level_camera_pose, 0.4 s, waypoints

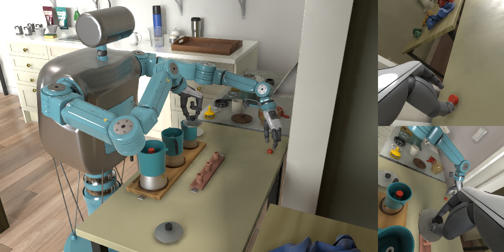R 1 528 1173, 0 100 -1, 88 0 48, 7, tips 15 32 124, 15 64 125, 7 45 62. L 328 693 1251, 0 100 0, -34 0 94, 22, tips 15 -21 124, 15 -73 126, 6 -43 74. Base. Camera 740, -1 44 90, 100 2 0
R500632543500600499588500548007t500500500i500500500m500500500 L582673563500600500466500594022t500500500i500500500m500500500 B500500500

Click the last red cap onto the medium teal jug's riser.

R498635567500600500584500554000t501509497i502491497 L582673563500600500466500594023t500499500i500501500
